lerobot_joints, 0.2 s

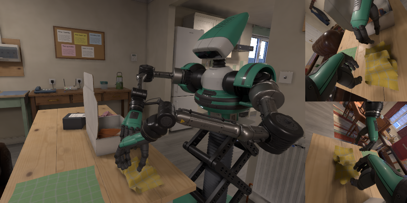R joints 105 27 -107 93 84 -38 15, 547 39 885, 4 0 -100, 57 82 2, 28, tips 15 25 124, 21 68 125, 4 69 125, -12 69 122, -28 71 109. L joints 65 43 -50 83 80 -66 -32, 609 177 884, 7 2 -100, -54 84 -2, 28, tips 15 -25 124, 21 -68 125, 4 -68 125, -12 -69 122, -28 -71 109. Torso joints 220. Base. Camera 796 638 1205, -47 -86 -21, -88 47 3
{"right_j1.pos": 105.2, "right_j2.pos": 27.0, "right_j3.pos": -107.2, "right_j4.pos": 92.7, "right_j5.pos": 83.8, "right_j6.pos": -38.2, "right_j7.pos": 14.8, "right_grip.pos": 30, "right_thumb_x.pos": 14.9, "right_thumb_y.pos": 25.2, "right_thumb_z.pos": 124.0, "right_index_x.pos": 20.7, "right_index_y.pos": 68.3, "right_index_z.pos": 124.9, "right_middle_x.pos": 3.6, "right_middle_y.pos": 68.7, "right_middle_z.pos": 124.9, "right_ring_x.pos": -12.2, "right_ring_y.pos": 68.9, "right_ring_z.pos": 121.6, "right_little_x.pos": -27.6, "right_little_y.pos": 71.0, "right_little_z.pos": 109.3, "left_j1.pos": 65.3, "left_j2.pos": 42.9, "left_j3.pos": -49.9, "left_j4.pos": 83.0, "left_j5.pos": 79.8, "left_j6.pos": -66.4, "left_j7.pos": -31.6, "left_grip.pos": 29, "left_thumb_x.pos": 15.4, "left_thumb_y.pos": -25.2, "left_thumb_z.pos": 124.1, "left_index_x.pos": 20.8, "left_index_y.pos": -68.2, "left_index_z.pos": 125.1, "left_middle_x.pos": 3.9, "left_middle_y.pos": -68.1, "left_middle_z.pos": 125.2, "left_ring_x.pos": -12.4, "left_ring_y.pos": -68.8, "left_ring_z.pos": 121.8, "left_little_x.pos": -27.5, "left_little_y.pos": -70.8, "left_little_z.pos": 109.3, "t1.pos": 219.9, "forward.pos": 0.0, "left.pos": 0.0, "turn_left.pos": 0.0}

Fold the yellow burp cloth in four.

{"right_j1.pos": 105.8, "right_j2.pos": 26.8, "right_j3.pos": -108.0, "right_j4.pos": 91.8, "right_j5.pos": 81.4, "right_j6.pos": -39.0, "right_j7.pos": 23.3, "right_grip.pos": 30, "right_thumb_x.pos": 14.7, "right_thumb_y.pos": 24.7, "right_thumb_z.pos": 124.0, "right_index_x.pos": 20.7, "right_index_y.pos": 68.4, "right_index_z.pos": 124.9, "right_middle_x.pos": 3.6, "right_middle_y.pos": 68.7, "right_middle_z.pos": 124.9, "right_ring_x.pos": -12.2, "right_ring_y.pos": 69.0, "right_ring_z.pos": 121.6, "right_little_x.pos": -27.2, "right_little_y.pos": 71.3, "right_little_z.pos": 108.8, "left_j1.pos": 65.0, "left_j2.pos": 43.8, "left_j3.pos": -50.0, "left_j4.pos": 84.2, "left_j5.pos": 77.0, "left_j6.pos": -65.3, "left_j7.pos": -23.7, "left_grip.pos": 29, "left_thumb_x.pos": 15.1, "left_thumb_y.pos": -24.8, "left_thumb_z.pos": 123.9, "left_index_x.pos": 20.6, "left_index_y.pos": -68.4, "left_index_z.pos": 125.2, "left_middle_x.pos": 3.8, "left_middle_y.pos": -68.2, "left_middle_z.pos": 125.1, "left_ring_x.pos": -12.1, "left_ring_y.pos": -68.8, "left_ring_z.pos": 121.2, "left_little_x.pos": -27.2, "left_little_y.pos": -70.5, "left_little_z.pos": 109.4, "t1.pos": 219.9, "forward.pos": 0.1, "left.pos": 0.2, "turn_left.pos": 0.0}
